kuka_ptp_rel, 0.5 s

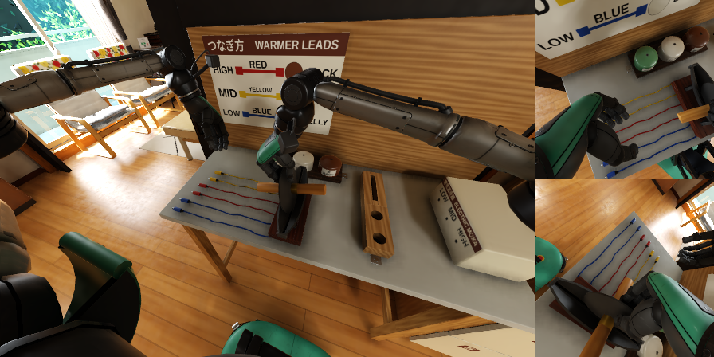R joints 97 4 -84 81 90 -78 -23, 448 135 141, 14 -32 -94, -11 94 -34, 8, tips 15 30 124, 21 54 127, 2 52 125, -12 49 122, -27 49 110. L joints 128 66 -122 82 118 -82 27, 487 350 173, -55 -40 -73, -79 -5 61, 44, tips 15 -17 125, 21 -77 125, 4 -76 126, -12 -77 121, -28 -79 109. Torso joints 232. Base. Camera 141 33 465, 64 30 -71, 38 -92 -5

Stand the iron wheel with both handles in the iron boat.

R: PTP_REL {A1 -6.61, A2 13.79, A3 3.48, A4 12.74, A5 0.51, A6 11.93, A7 -4.68}
R: GRIP(0.0)
L: PTP_REL {A1 -0.03, A2 0.07, A3 -0.03, A4 0.06, A5 -0.02, A6 0.05, A7 -0.02}
L: GRIP(44.2)
